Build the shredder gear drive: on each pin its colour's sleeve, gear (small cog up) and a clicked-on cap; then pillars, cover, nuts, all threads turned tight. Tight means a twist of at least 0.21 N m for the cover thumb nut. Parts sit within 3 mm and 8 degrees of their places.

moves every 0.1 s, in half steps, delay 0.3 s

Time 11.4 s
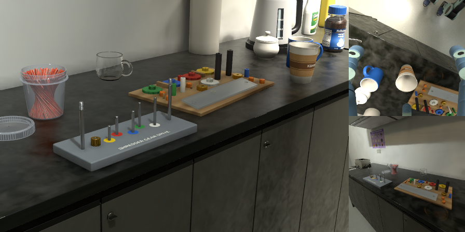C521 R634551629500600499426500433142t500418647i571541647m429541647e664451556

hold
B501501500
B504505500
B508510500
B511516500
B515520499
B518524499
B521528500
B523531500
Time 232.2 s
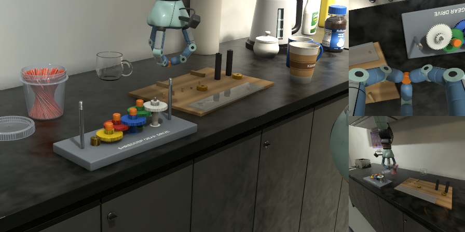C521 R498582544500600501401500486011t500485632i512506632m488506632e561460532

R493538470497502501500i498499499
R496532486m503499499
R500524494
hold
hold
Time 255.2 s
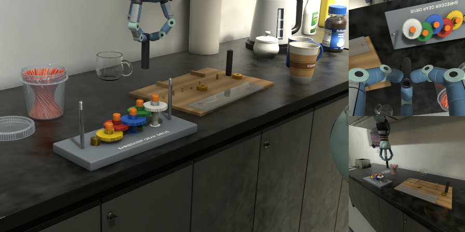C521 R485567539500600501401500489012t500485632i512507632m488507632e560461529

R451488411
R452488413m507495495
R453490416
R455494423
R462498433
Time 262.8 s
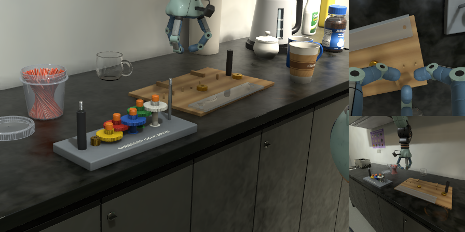C521 R509582580500600499401500487024t500480632i518510632m482510632e566462546

R553504590
R553504590
R551504590
R551508590501498498500
R552510588
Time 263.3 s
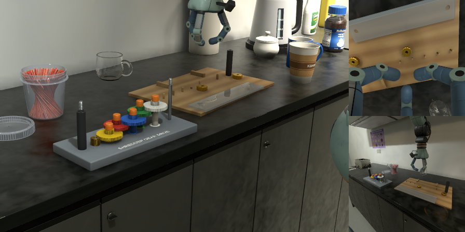C521 R524582605500600499401500486024t500480632i518510632m482510632e572464557

R551514585
R545516577502500501500
R536520564
R528522549
R519522533
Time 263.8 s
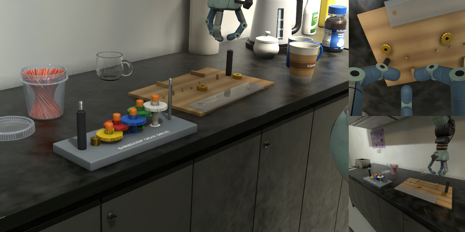C521 R538585629500600499401500485024t500480632i518510632m482510632e576471569

R511522518
R506514508
R501506503
hold
hold
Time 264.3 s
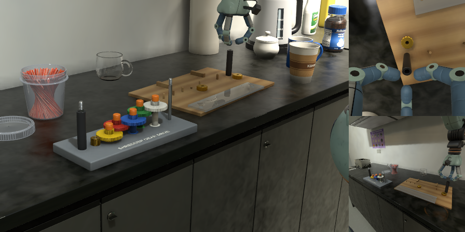C521 R545591641500600499401500485024t500480632i518510632m482510632e578478577

R496512499
R494524498
R496526499
R498522499
R499518497
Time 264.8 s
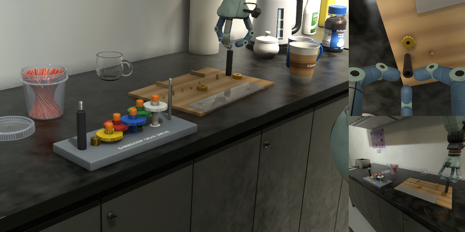C521 R545593642500600500401500485024t500480632i518510632m482510632e577479578

R500512500
hold
R500502500
hold
hold
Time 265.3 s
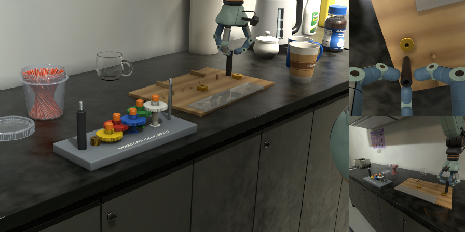C521 R544598641500600500401500485024t500480632i518510632m482510632e576482580

Rt500505500i496498500m504498500
hold
Ri496498500m504498500
Rt500504500i496498500m504498500
Ri496498500m504498500
Rt500500499i498499499m502499499
Rt500502498i495497496m505497496
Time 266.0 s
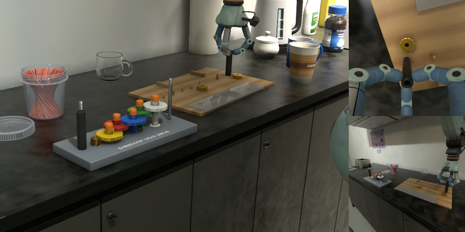C521 R544598641500600500401500485016t500485632i514508632m485508632e576482580

Rt500505496i492495493m508495493
R500498500m508496494
R500492500i493496495
R500482500
R499468496
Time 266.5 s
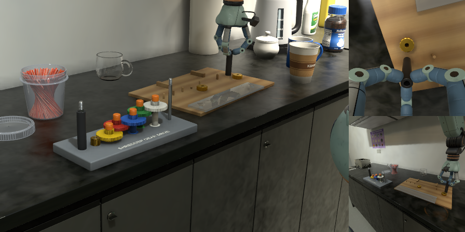C521 R544598641500600500401500485013t500486632i512507631m487507632e576482580

R495456488
R486452466500498500500
R475452440
R468456423500496500500
R465462413498494499500
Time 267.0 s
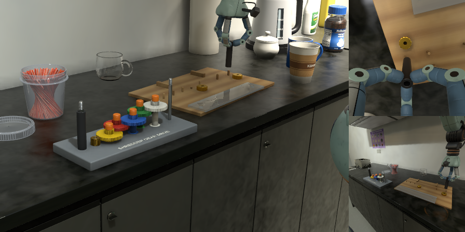C521 R543590639500600500401500485013t500486631i512507631m487507631e577478577

R461468410498494499500
R461470410500494500500
R463472406500492500500
R463474406498492499500
R461476406498492499500
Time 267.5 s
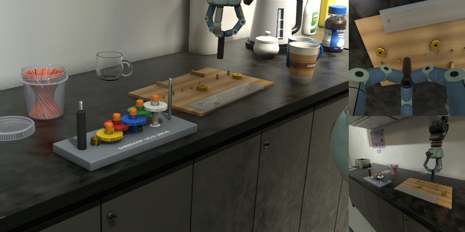C521 R534579617500600500402500481013t500486631i512507631m487507631e576465562

R460476408497492501500
R460476408497492501500
R461478406498492499500
R462480408498492499500
R462480408497492501500
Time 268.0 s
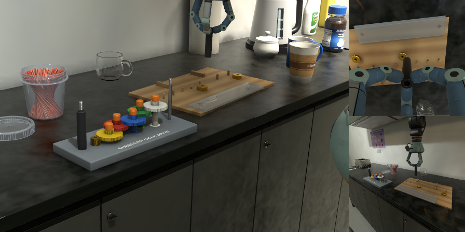C521 R524572591500600501404500473013t500486631i512507631m487507631e577457548

R461478406497494501500
R463480406498494499500
R463482406498494499500
R462484408497494501500
R463486413499494502500
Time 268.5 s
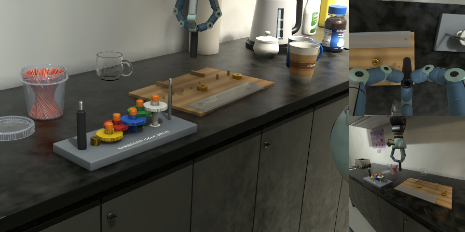C521 R513566565500600500406500467013t500486631i512507631m487507631e578452537

R468490423
R474496437498498499500
R478500451
R485504468
R492508481
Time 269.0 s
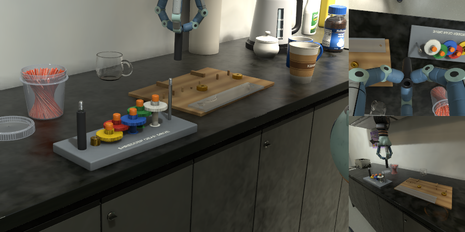C521 R504563542500600501407500462013t500486631i512507631m487507631e576451529

R497506491
hold
hold
R499506502t500505497m507495496
R500512500
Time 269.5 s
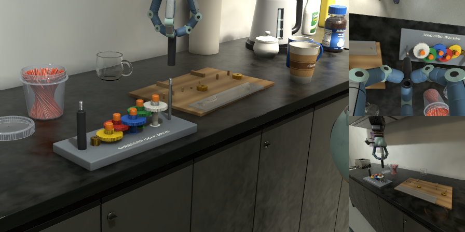C521 R501564535500600500408500462013t500486631i512507631m487507631e573452527

R500518500
R498520499
R498520499
R500518500
R500514500
R500512500
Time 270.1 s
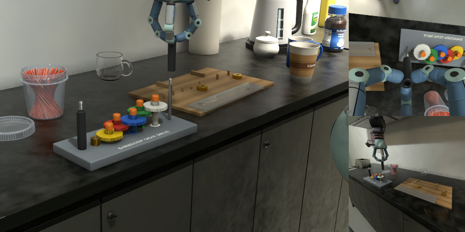C521 R501567535500600500408500462013t500486631i512507631m487506632e571453527

R500510500
R500510500
R500514500
R500518500
R500524500
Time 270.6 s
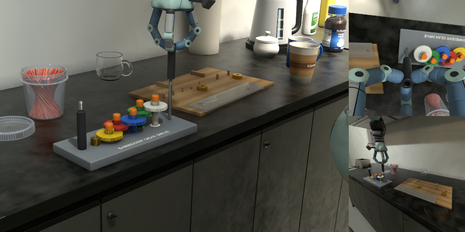C521 R501571535500600500408500462013t500486631i512507631m487506632e569455528

R500530500
R500538500
R500544500
R500550500i494496497m507496495
R500550500
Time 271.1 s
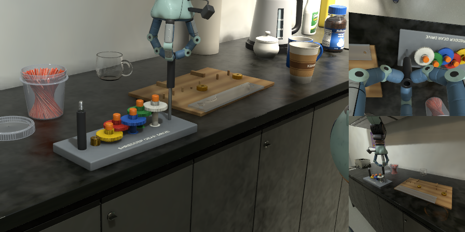C521 R501577535500600500408500462013t500486631i512507631m487506632e566457528

R500548500
R500542500
R500532500
R500524500
R500516500
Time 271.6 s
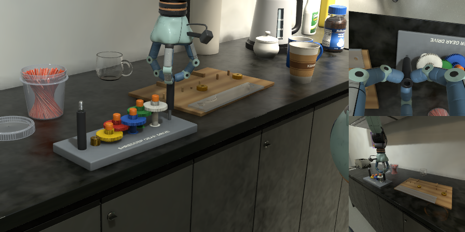C521 R501590535500600500408500462013t500486631i513507632m487506632e558462530

R500508500
hold
hold
Rt500504498i495497497m505497497
Rt500501499i498499499m502499499
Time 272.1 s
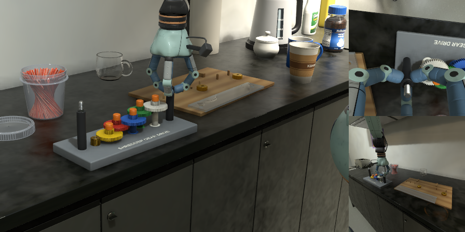C521 R501596535500600500408500462012t500486631i513507632m487506631e555465530

Rt500499500i501500500m499500500
Rt500497500i503502500m497501500
Rt500495500i504503500m496502500
Rt500483501i516509501m485509501
Rt500482508i524514515m476515515
Rt500478515m480512515
Ri511507510
Rm497502503
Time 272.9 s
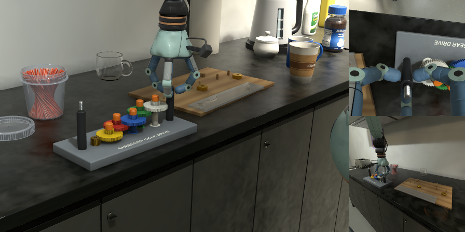C521 R501596535500600500408500462027t500478632i519511632m481510632e555465530

Ri501501501
hold
hold
hold
Ri502501501
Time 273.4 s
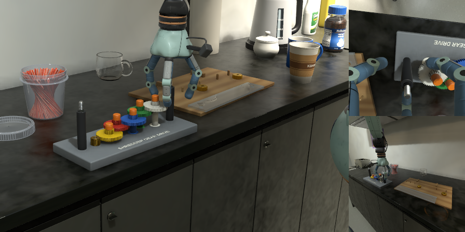C521 R501596535500600500408500462072t500456647i538522646m461522647e555465530

hold
R498498499
R498488499
R500474500
R502456501i500500499
R505446506i499500499
R522456530500496500500
R544476558500492500500
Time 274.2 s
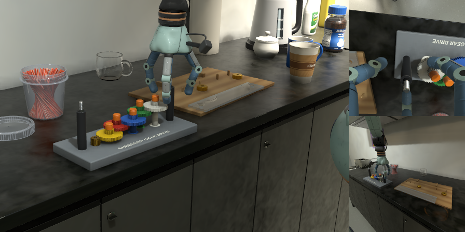C521 R500593535500600500408500462073t500456647i539523647m461522647e557463530

R559492578500490500500
R564504583500488500500
R564512583501484498500
R563514585503482499500
R561516585503480499500
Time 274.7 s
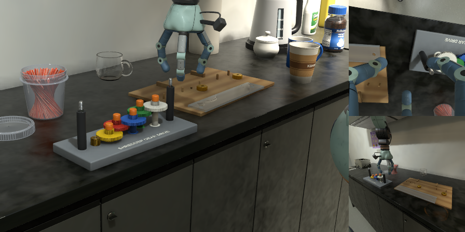C521 R509584546500600499410499457073t500456647i538522646m461522647e567457533

R565518586501480498500
R562518583500480500500
R564520583502480501500
R564520583503480499500
R562522583503480499500
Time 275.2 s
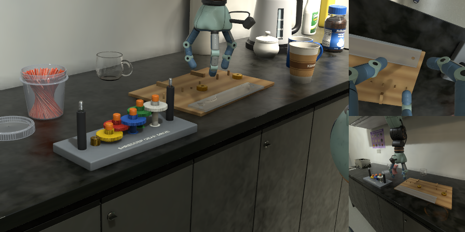C521 R526588569500600499418499443073t500456647i538522646m461522647e573456543

R562526583503482499500
R561528580503484499500
R554530574503486499500
R549530564501488498500
R537532549
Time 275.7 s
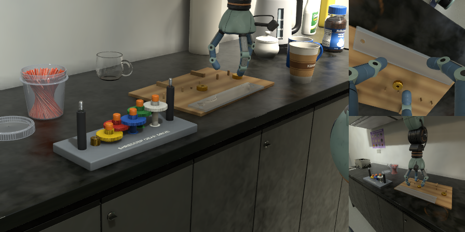C521 R544594592500600499430499428073t500456647i538522646m461522647e577460554

R526532536502498501500
R516528522502498501500
R508520509
R501510503
hold
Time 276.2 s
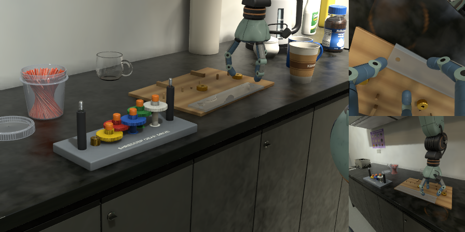C521 R556603608500600499437499423073t500456647i538522646m461522647e579467566

R500500500
hold
R500502500
R498508499
R499516497501502498500
R501520498
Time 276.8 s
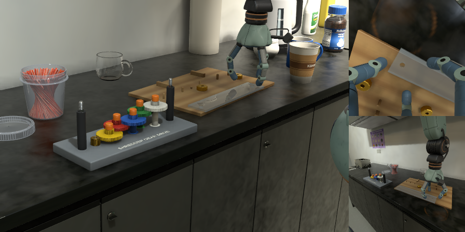C521 R557605610500600500437500422073t500456647i538522646m461522647e579469568

R500518500
R500512500
R498508499
R497504497
R494502492
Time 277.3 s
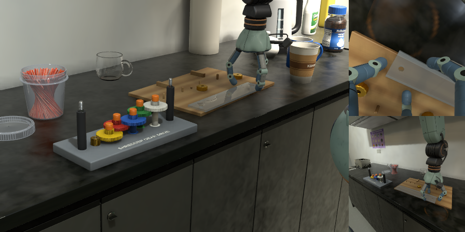C521 R557609609501600500437500423073t500456647i538522646m461522647e578471570

R488502484m500501500
R484502478m500503500
R477502472
R471502466
R470500463m499503500
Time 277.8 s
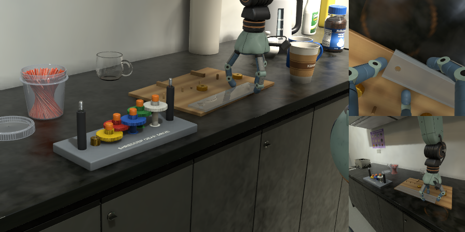C521 R555610607500600500436500423072t500455647i538522646m462520647e576471570

R470500463m499504500
R473502466
R479502474t500502499m499501500
R485500483t500503500m499500501
R491500489t500503500
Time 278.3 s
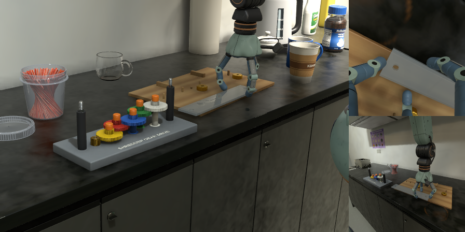C521 R548610599501600500437501423074t500454647i538522646m462523646e572470565

R495502494
hold
R500502500
hold
Rt500499500m499503500
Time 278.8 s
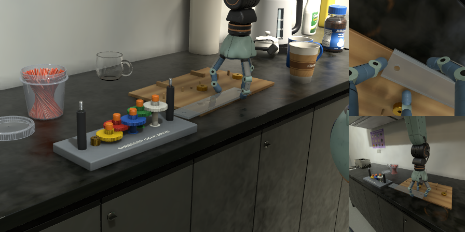C521 R544610594501600500436501423072t500456647i538522646m461521647e570470563

R500500500500500500500t500497500i502501500m498504500
R499490497500502500500
R495480494500504500500
R490478486500510500500m499499500
R482480477500518500500m500499500
R476484471499526502500m500499500
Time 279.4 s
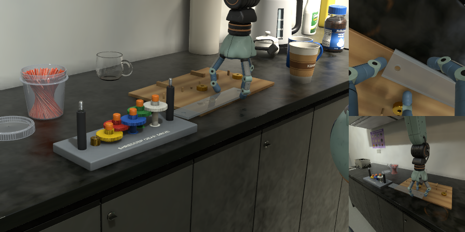C521 R544609594500600500436500423076t500455647i539523646m460524647e571469563

R472486468499530502500
R472488468500532500500
R476492469500534500500
R476494469501534503500
R476496469501534503500
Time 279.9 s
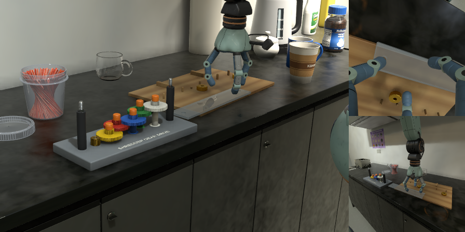C521 R539604588500600500423500437077t500454647i540523646m460524647e570465557

R476496469500534500500
R476496471500534500500
R476496471499534502500
R476498471499534502500
R476500469500534500500
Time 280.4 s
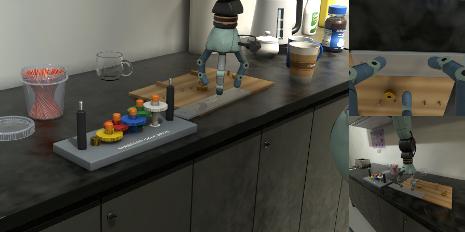C521 R532602579500600502406500465077t500454647i540523646m460524647e568464552

R475500467500532500500
R472500468502530501500
R474504469502528501500
R476508471499524502500
R479510474499516502500
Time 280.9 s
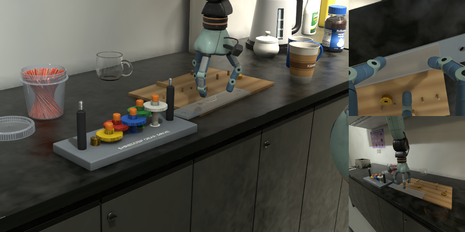C521 R525602571500600503400500497077t500454647i540523646m460524647e565464548

R485514483500508500500
R490516491500504500500
hold
R501502498
hold
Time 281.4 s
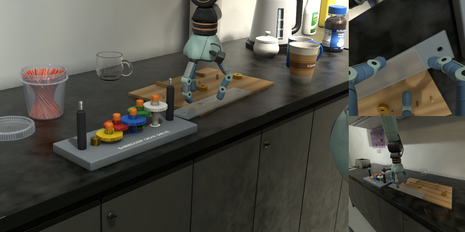C521 R519604564501600504401500515077t500454647i540523646m460524647e560466545

hold
R501510498
R501518498
R499520497499498502500
R499516497
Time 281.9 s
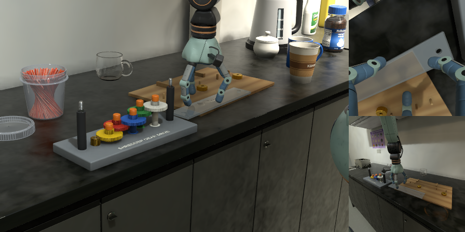C521 R519605563500600504401500516077t500454647i540523646m460524647e559467545

R501512498
R502512501
hold
R502506501501500498500i500499501
Ri500499502
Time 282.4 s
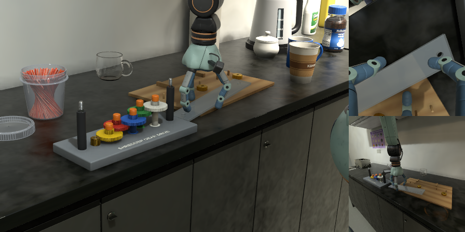C521 R519609562499600503401499515077t500454647i540524646m460524647e557469546

hold
Rt500508500m506496500
Ri500499501m504497501
Rt500507500m504497501
Rm504498501
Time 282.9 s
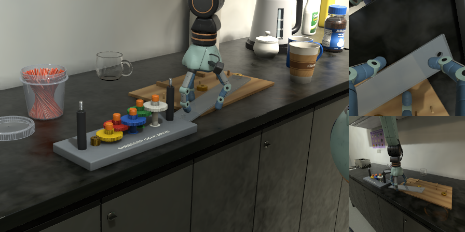C521 R519610562499600502401498515076t500454647i540523646m460524647e557469546

Rt500505500m505497501
Rt500506499m506497500
Rt500507499m506496500
Rt500508498i500499500
hold
Rt500508497
hold
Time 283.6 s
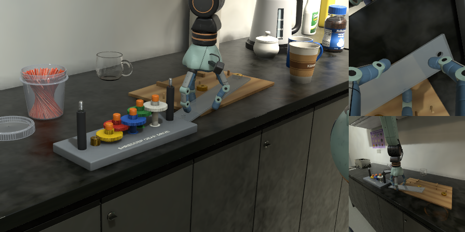C521 R519610562499600502401498515067t500462647i540524646m466521649e557469546

hold
R499502502
R499498502
R500490500t500499501
R500484500
R500484500t500499502
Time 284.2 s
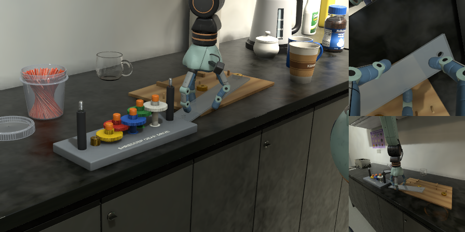C521 R519610563499600503401499515067t500463646i540524646m466521649e557469546

R500488500t500502501
R500492500t500505499
Rt500507497
hold
hold
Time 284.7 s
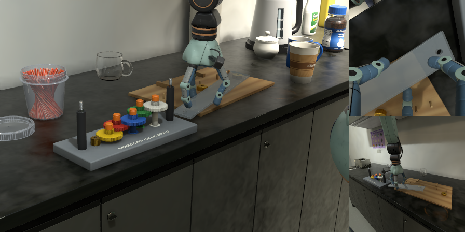C521 R519606563500600503401499515067t500460648i540523646m467520649e559467545

R500494500
R500484500
R500468500
R499454497
R495436494498502499500
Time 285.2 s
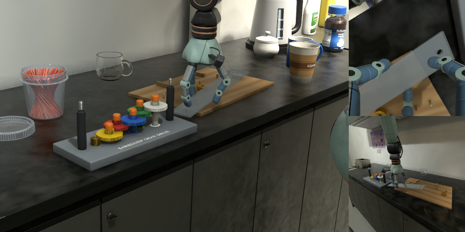C521 R519605563500600503401499515066t500462646i540523646m467521649e559467545

R491422489
R480416477497504501500
R470416463497504503500
R458426447495504503500
R447440437495504503500
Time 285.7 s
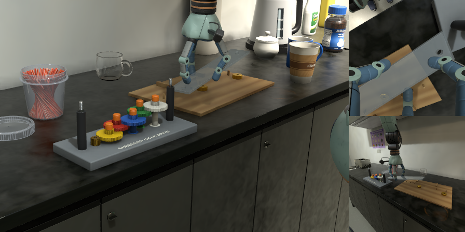C521 R517589561499600502401499516066t500462646i540523646m467521649e568459540

R440458431494506505500
R438472426494506505500
R436486423492504504500
R433492420492504504500
R433498420494506505500
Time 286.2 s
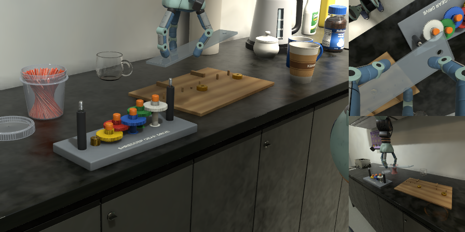C521 R504572544496600498402496521066t500462646i540523646m467521649e573453532

R433504422494506505500
R434508422494504505500
R434510422494504505500
R439514428496504505500
R449518437497502503500
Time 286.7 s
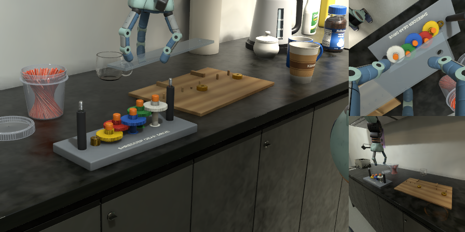C521 R486571522492599493404494526066t500462646i540523646m467521649e563458526

R459522451
R469526465
R481524479499500502500
R495520490
R499510497
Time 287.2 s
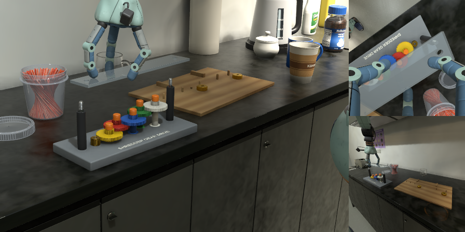C521 R471576505490599491404493529066t500462646i540523646m467521649e552466519

hold
hold
hold
R502500501499502502500
R503502499501502504500
R504506499
